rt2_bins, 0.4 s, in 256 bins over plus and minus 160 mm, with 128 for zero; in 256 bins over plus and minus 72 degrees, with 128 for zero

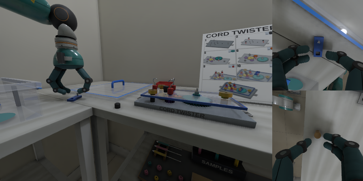R 387 -192 54, 0 0 -100, 98 21 0, 27, tips 0 -23 146, 12 21 147, -12 21 147. L 360 398 22, -1 0 -100, 49 -87 0, 32, tips 0 25 129, 12 -24 131, -12 -24 130. Base. Head 28 12. Camera 169 44 104, 86 46 -21, 47 -88 0

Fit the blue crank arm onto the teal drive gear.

0 128 128 128 128 128 128 200 128 128 128 128 128 128 128 128 128 128 128 116 128 128 128 191 128 128 128 128 128 128 128 128 128 128 128 128 128 128
